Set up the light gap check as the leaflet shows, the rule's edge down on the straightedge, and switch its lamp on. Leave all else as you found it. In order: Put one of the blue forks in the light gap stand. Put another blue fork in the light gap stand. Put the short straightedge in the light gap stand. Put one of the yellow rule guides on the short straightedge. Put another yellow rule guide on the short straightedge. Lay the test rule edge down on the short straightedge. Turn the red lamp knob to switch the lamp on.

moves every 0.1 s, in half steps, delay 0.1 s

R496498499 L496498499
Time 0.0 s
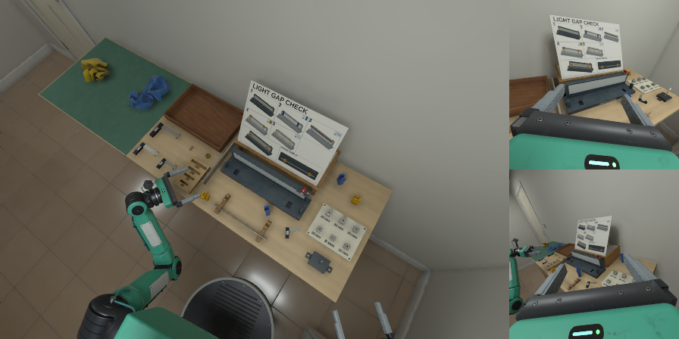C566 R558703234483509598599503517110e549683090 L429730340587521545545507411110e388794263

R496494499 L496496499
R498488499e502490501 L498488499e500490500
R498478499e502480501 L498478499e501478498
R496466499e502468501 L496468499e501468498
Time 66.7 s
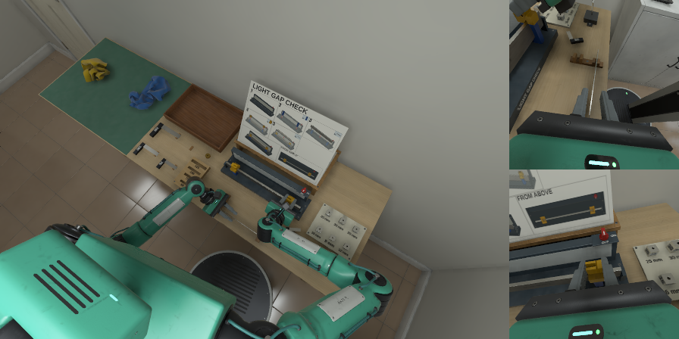C566 R524764330547555569583500444028e570704242 L462773313562565456444499417024e357743277

hold
R503502503
hold
R500502500
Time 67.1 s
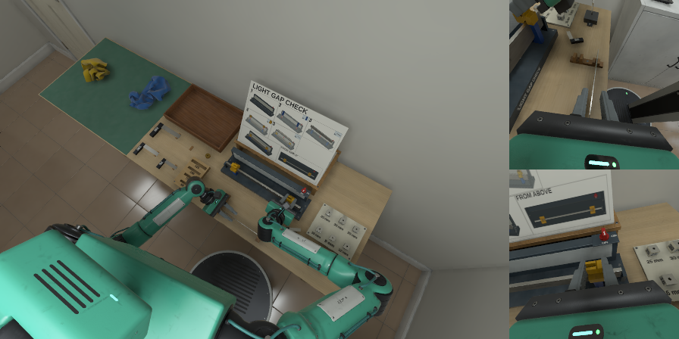C566 R524764331547555569583500444028e570704242 L462773313562565456444499417024e357743277

R499504497
R499504497
hold
hold
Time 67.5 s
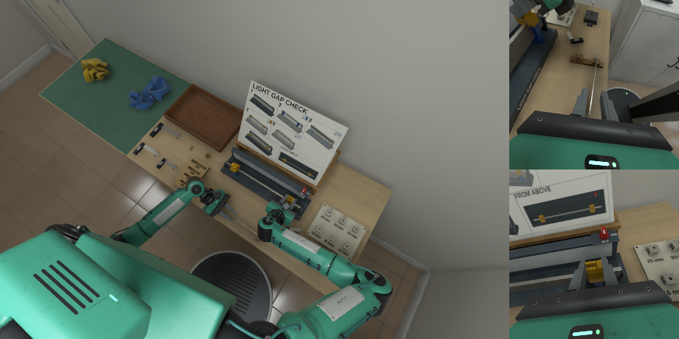C566 R524765331547555569583500444028e570705242 L462773313562565456444499417024e357743277

hold
R498502499
R498506499
R499508497
R499508497
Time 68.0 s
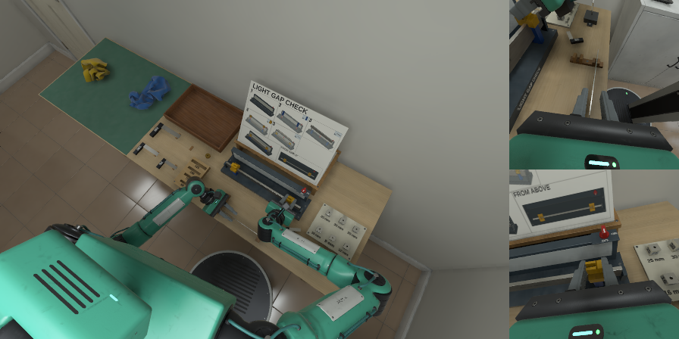C566 R524766331547555569583500444028e570705242 L462773313562565456444499417024e357743277

hold
R499502497500500500517
hold
hold
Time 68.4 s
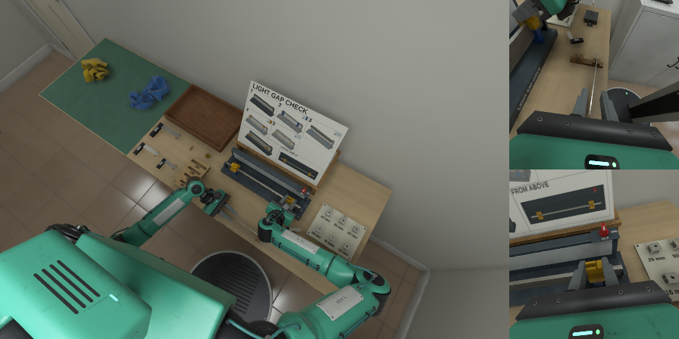C566 R524767331547555569583500444040e570706242 L462773313562565456444499417024e357743277

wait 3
R499496497
R493484491
R488470480
R498460467
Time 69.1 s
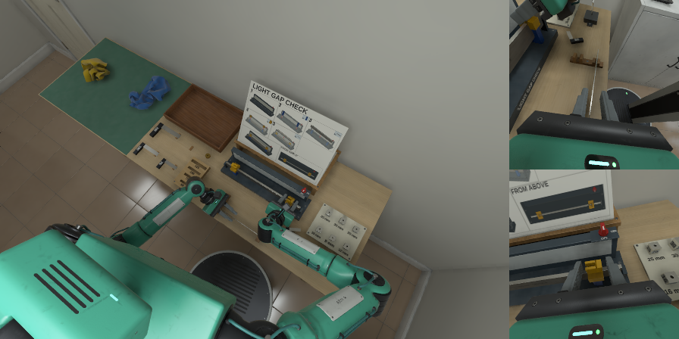C566 R523766329547555569583500444045e570705241 L462773313562565456444499417024e357743277

R515456454 L501500498
R541456439497500501500 L510518491
R561458429e555440429 L518536486503500499500
R574458425e555430418 L522544483
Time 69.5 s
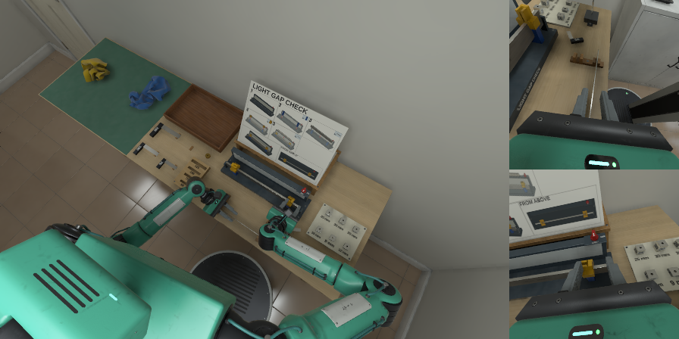C566 R529757319547556568583500444045e579697230 L464776312562565456444499417024e359743276

R574460425499500502500 L520540486
R565462431 L515530489
R558466439498500499500 L509520493500500500476
R545472451498500499500 L504510495
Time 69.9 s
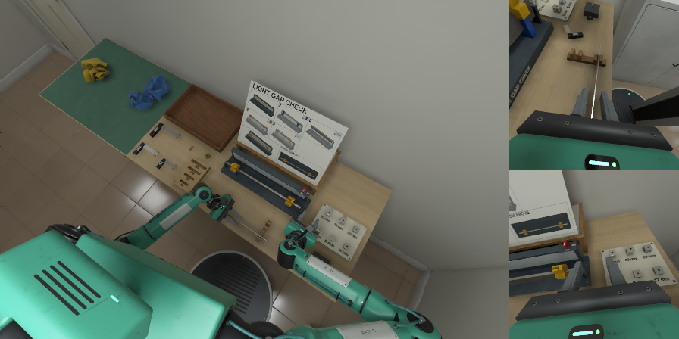C566 R542750306546557568583501444045e586685216 L467783310563565457443500418024e361744274

R533478464
R519488479
hold
R498498499
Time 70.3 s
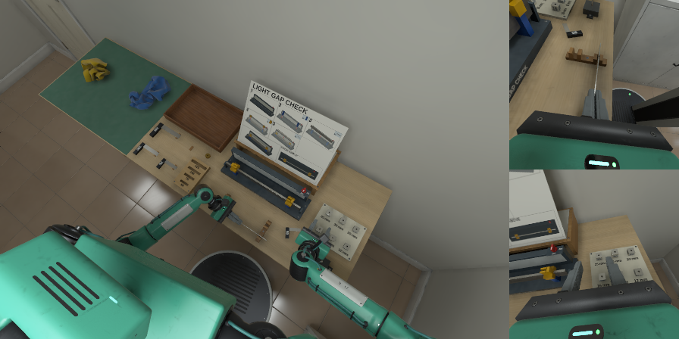C566 R550746297546558568583500444045e589676204 L468785309563565457443500418001e362744274

hold
hold
hold
L498484499
L499466502
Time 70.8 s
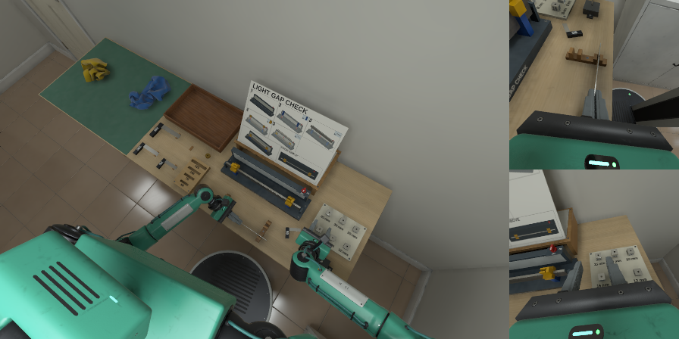C566 R550746298546558568583500444045e589677205 L468785309563565457443499418001e362744274

L507452516
L519448533
L535450554
L547452572
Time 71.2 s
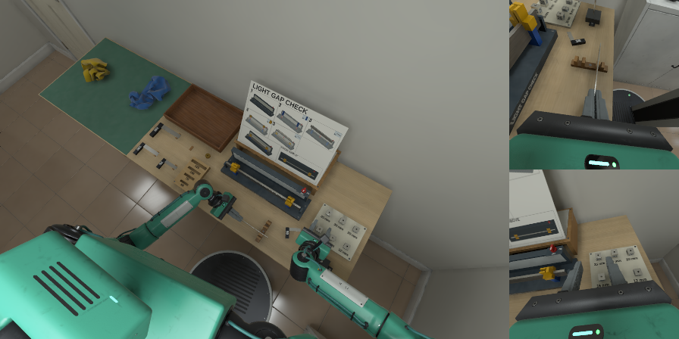C566 R550746298546557568583500444045e589677205 L471775314563565457443500418001e366744281

L555454581
L555454581
L553454580
L552454578
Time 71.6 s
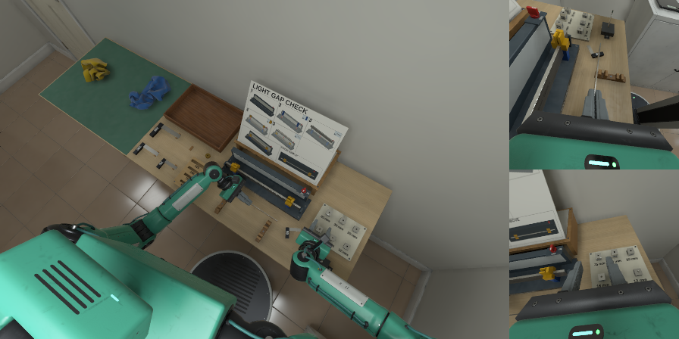C566 R550746298546558568583500444045e589677205 L482767329562565457443499418001e377742292

L546458571
L539466560
L530478546
L520490531
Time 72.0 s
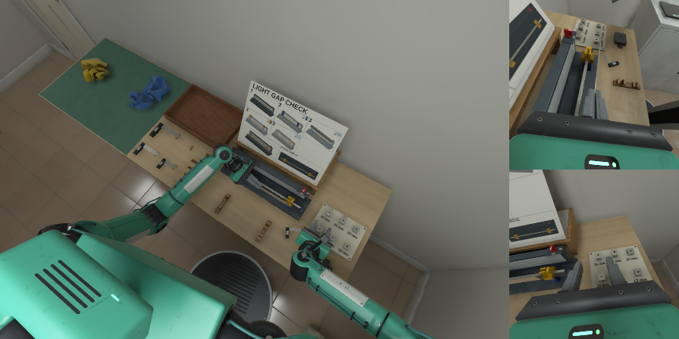C566 R550746298546558568583500444045e589677205 L492759344563565456443499418001e389737306

L507496516
L499498504
hold
hold
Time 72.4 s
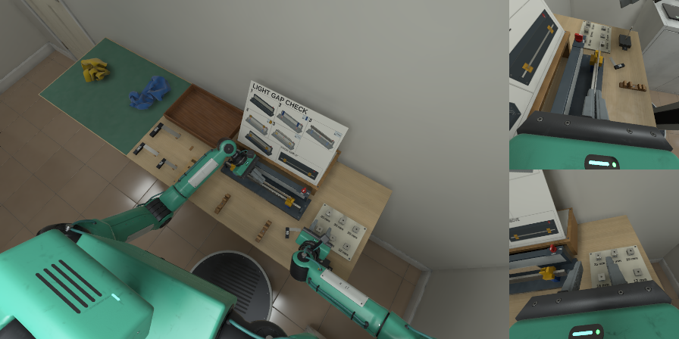C566 R550746298546558568583500444045e589677205 L495758348563565457443499418001e393735309

L498502499
L498508499
L498510499
L498512499
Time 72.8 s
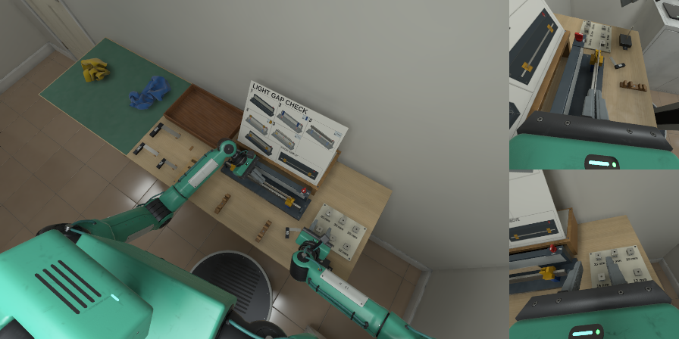C566 R550746298546558568583500444045e589677204 L495759348563565457444499417001e393735309

L498512499
L498512499
L496514499
L496518499
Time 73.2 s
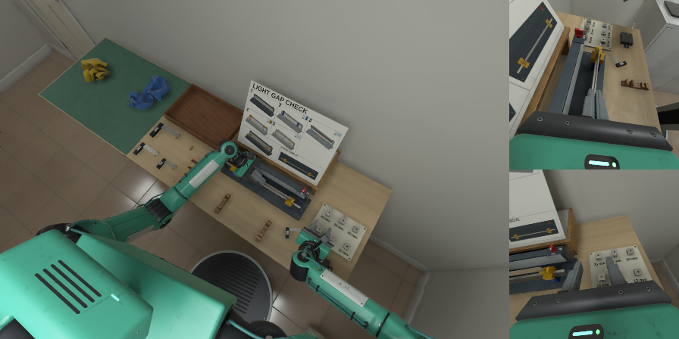C566 R550746298546558568583500444045e589677205 L495762349563565457444499417001e393735309

L496516499
L499514497
L499512497
L498510499
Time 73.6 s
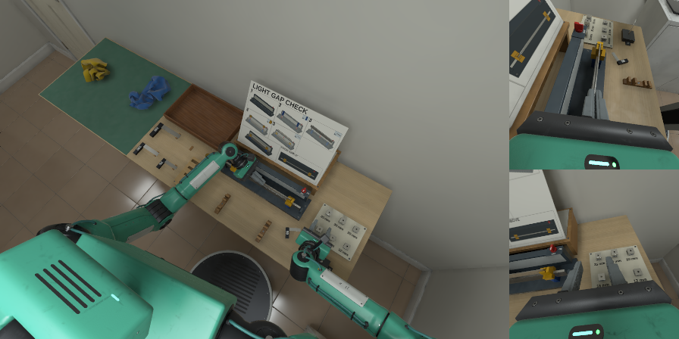C566 R550746298546558568583500444045e589677205 L495766348563565457444499417001e393735308

hold
L496500499
hold
hold
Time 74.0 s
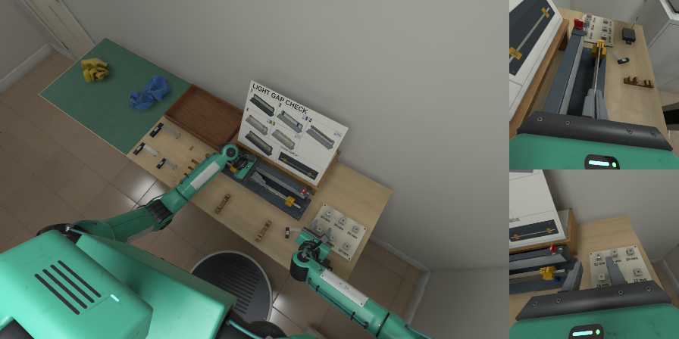C566 R550746298546558568583500444045e589677205 L495767348563565457444500417001e393735308

R490498515500500500497 L496500499500500500521
R481498533500500500492
R472498556
R464498572497500501494 L497496501
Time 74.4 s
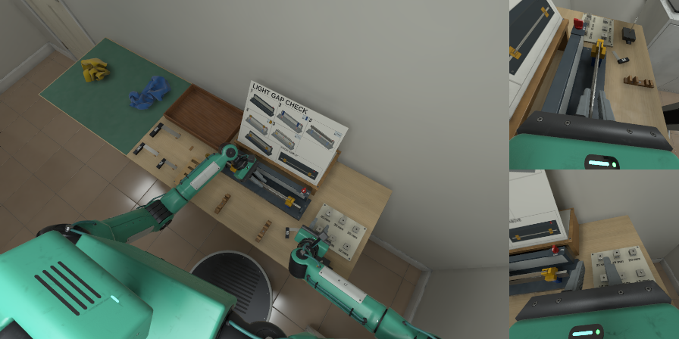C566 R549746301546558568583500444037e588679208 L495767348563565457444500417023e393736308

R455498588e482538596 L490482505
R451498595500500500495e478536603 L479464509500500500509
R453498589500500500500 L460448504
R459498579 L441436492500500500517
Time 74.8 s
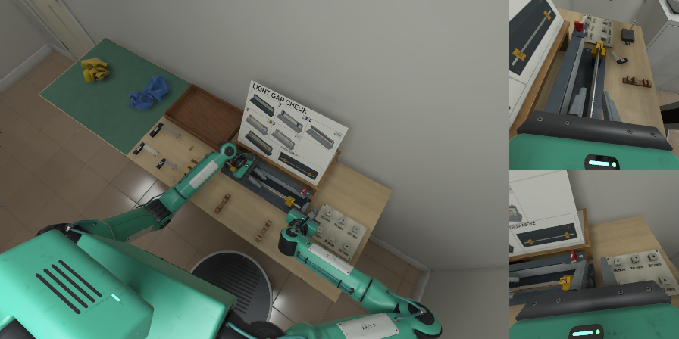C566 R541746319546559567583500444026e585687226 L493764350563565457444500417031e392735308

R472504562 L425428478
R483508543 L417426470501502498513
R494506521 L418432468
R498502506500500500497 L426440469500500500508
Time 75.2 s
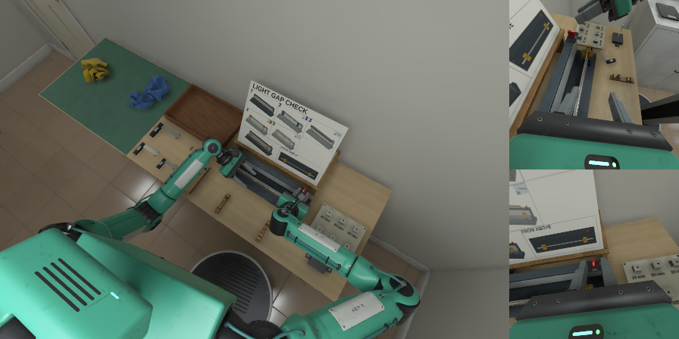C566 R535748333546559567583500444026e579692240 L477748346563565457444500417062e377737305

L441450475
L456462481
R498498499 L474478490498502499500
hold
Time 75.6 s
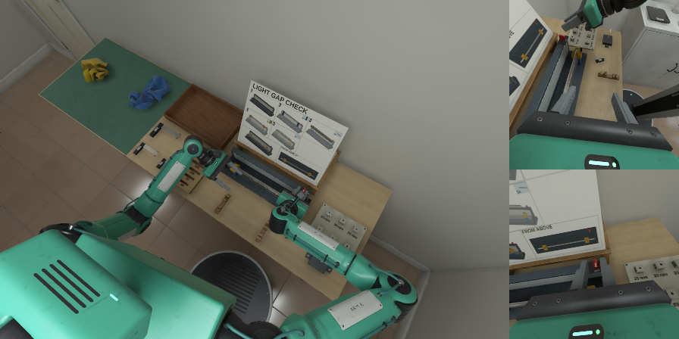C566 R535748333546559567583500444023e579692240 L467739342563565458444500417070e370738304

hold
hold
hold
L499498497
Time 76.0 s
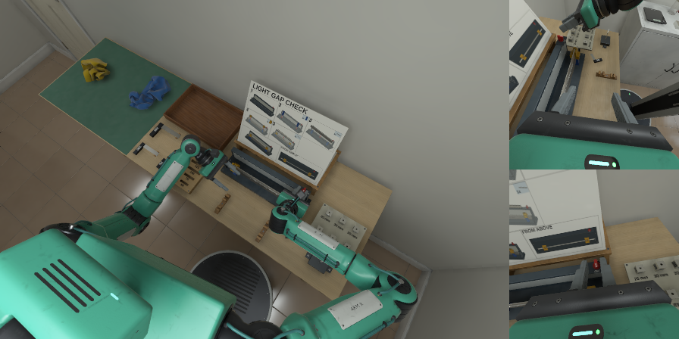C566 R535748334546559567583500444023e579692240 L466739341563565457443500418070e370738304

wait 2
R505518508
R512536518
R514540520
R512534518499498502500
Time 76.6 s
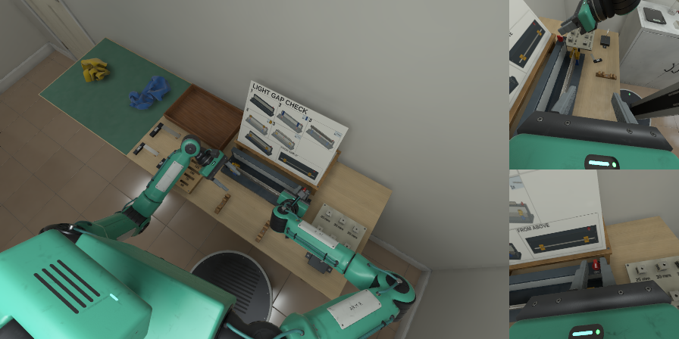C566 R536753336546559567583500444023e578694241 L466739341563565457443500418070e370738304

R509526514
R507518509500500500500
R503508503
hold
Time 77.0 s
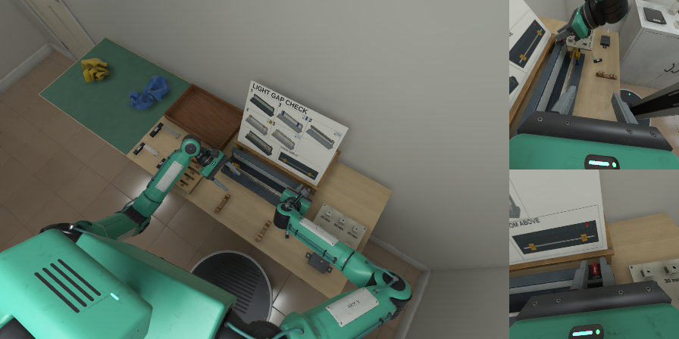C566 R539758339545559567583500444023e577695241 L466739341563565457443500418070e370738304

R498498499
R498498499500500500477
hold
hold
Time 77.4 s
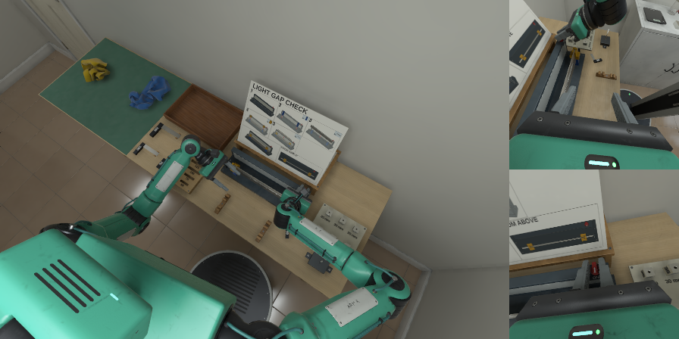C566 R539758339545559567583500444008e577695241 L466739341563565457443500418070e370738304

hold
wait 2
R496498499500486500500
R496498499500472500500
R496498499502464501500
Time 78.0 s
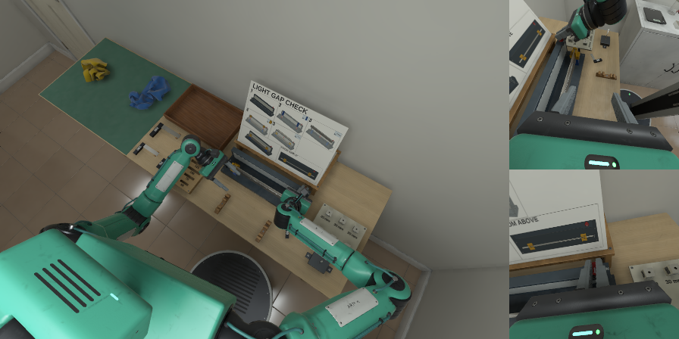C566 R539758339543559568585500447008e578694241 L466739341563565457443500418070e370738304

R496498499502462501500
R496498499500462500500
R496498499500462500500
R496498500500462500500
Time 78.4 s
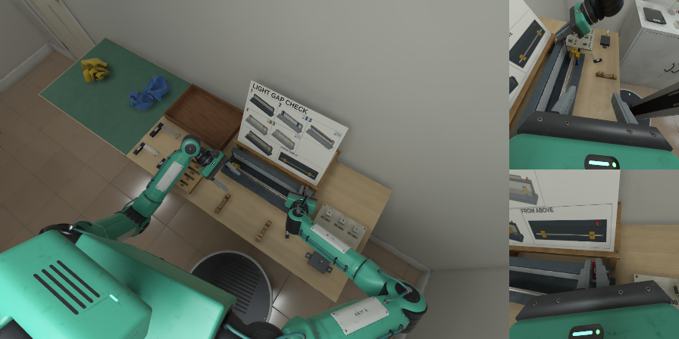C566 R538758339520559578597500475008e584686233 L466739341563565457443500418070e370738304

R496498500500460500500
R496498499500460500500
R496498499500462500500
R496498499500462500500
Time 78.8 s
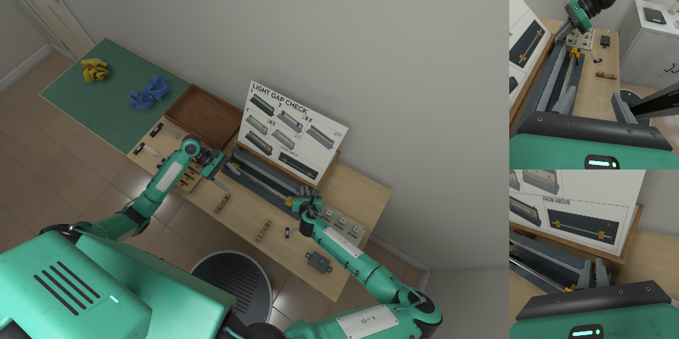C566 R537758339500559581600500500008e586681230 L466739341563565457443500418070e370738304

R496498499500462500500
R496496499500462500500
R496496499500462500500
R496496500500462500500
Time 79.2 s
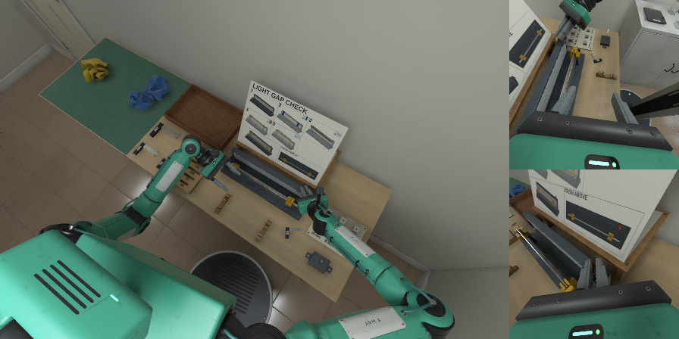C566 R537758339475559577595501531008e589673230 L466739341563565457443500418070e370738304

R497496501502462501500
R497496501502462501500
R497496501500462500500
R497496501500462500500
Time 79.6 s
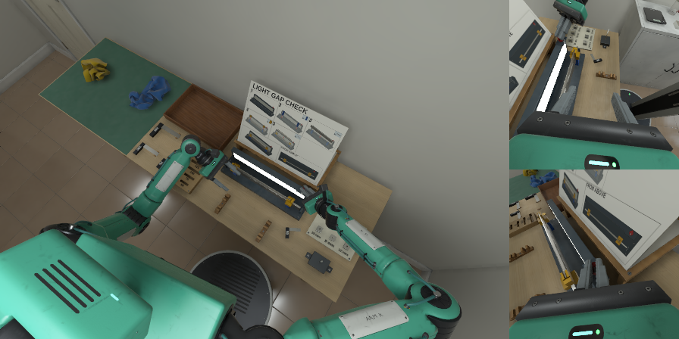C566 R536758339456559568584501554008e590669234 L466739341563565457443500418070e370738304

R497496501500462500500
R497496501502462501500
R497496501502464501500
R497496501502470501500
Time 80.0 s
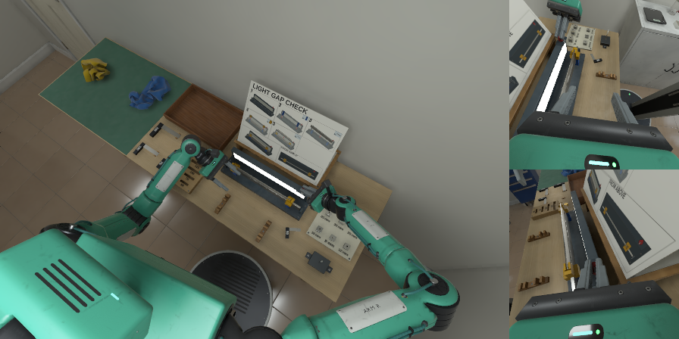C566 R536759338439559553566501575008e589666240 L466739341563565457443500418070e370738304

R497496501500478500500
R499496502500488500500
hold
R499496502
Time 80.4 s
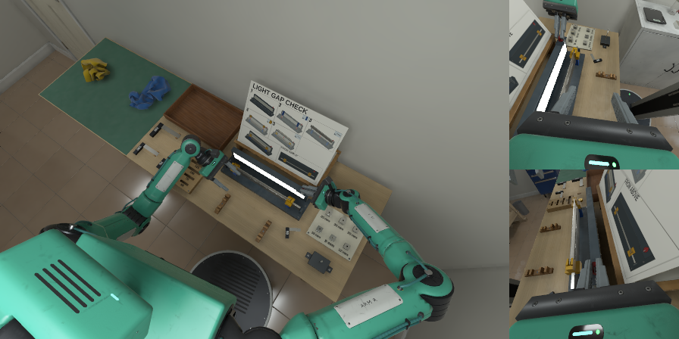C566 R535759338431558543554502584008e587666244 L466739341563565457443500418070e370738304

hold
R499496502502494501516
hold
hold
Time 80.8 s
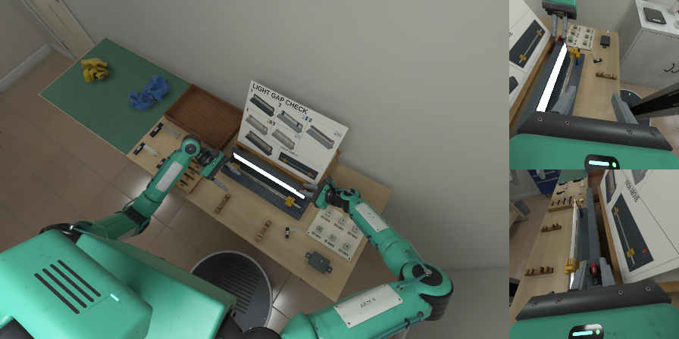C566 R536758338430558542552501585024e587666245 L466739341563565457443500418070e370738304

hold
hold
hold
R499496497
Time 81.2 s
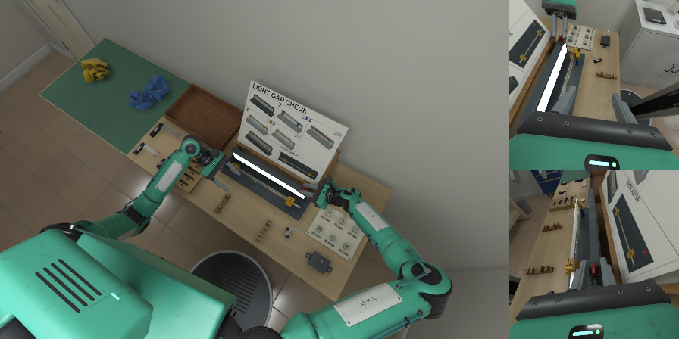C566 R536758338430558541551501586024e587666245 L466739341563565457443500418070e370738304

R507484494
R511468487500500500507
R505450476
R490440464500500500517
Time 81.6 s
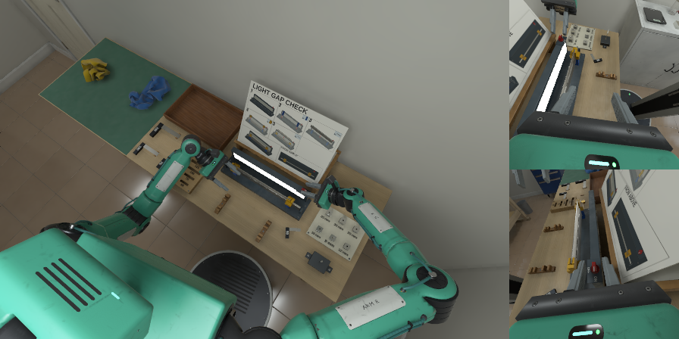C566 R537754337430558541551501586031e588664243 L466739341563565457443500418070e370738304

R470428454
R452424447500500500513
R445426449
R448436452500500500508
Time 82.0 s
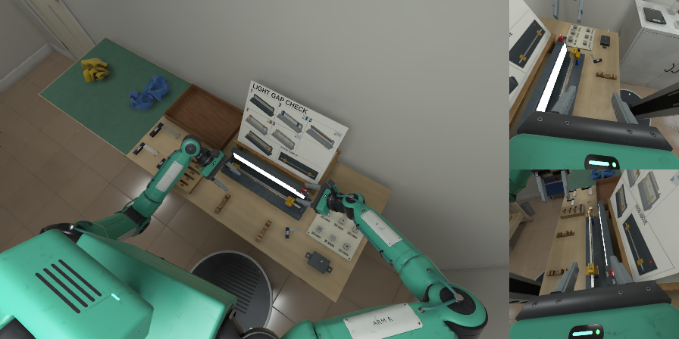C566 R531740327430558542552501586062e592654233 L466739341563565457443500418070e370738304

R457448462e506458479
R467460470e503468486
R482476485
hold
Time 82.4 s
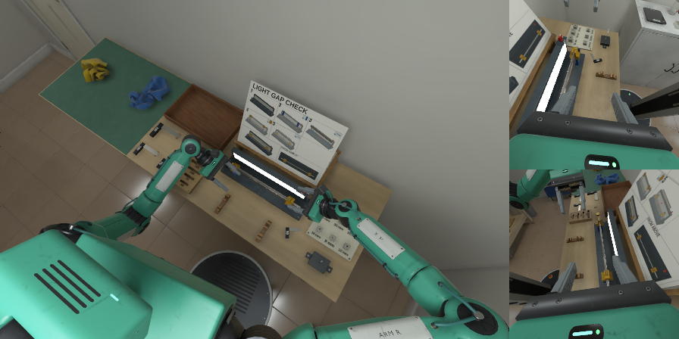C566 R523730320430558542552501585070e593646227 L466738341563565457443500418070e370738304

R496498499
hold
hold
hold
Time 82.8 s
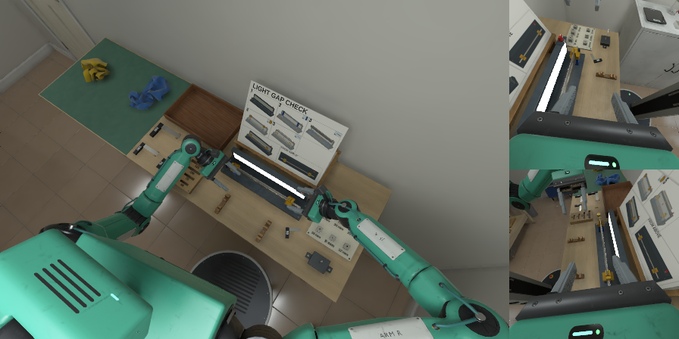C566 R523730320430558542552501586070e593645226 L466739341563565457443500418070e370737304

hold
R496498499
hold
hold
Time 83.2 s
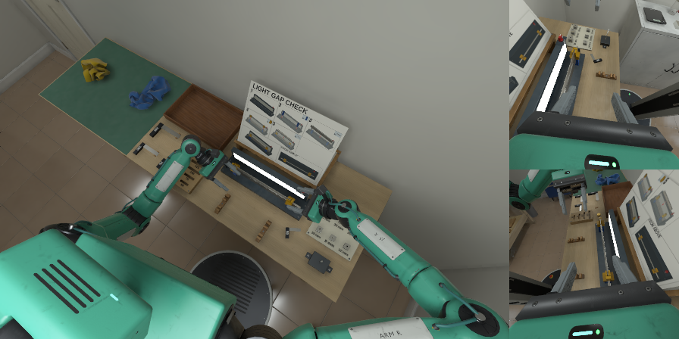C566 R523729320430558542552501586070e593645226 L466739341563565457443500418070e370737304

hold
hold
hold
hold
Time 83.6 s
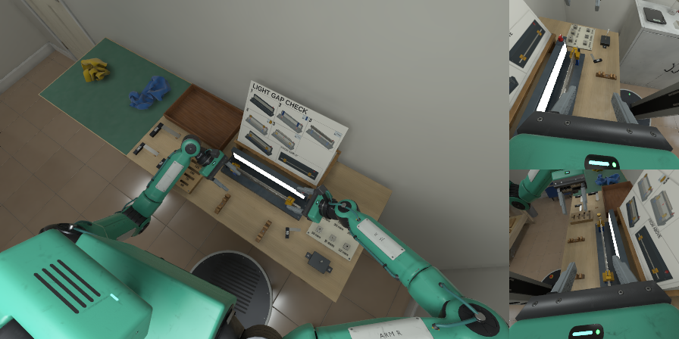C566 R523729320430558542552501586070e593645227 L466739341563565457443500418070e370737304

done
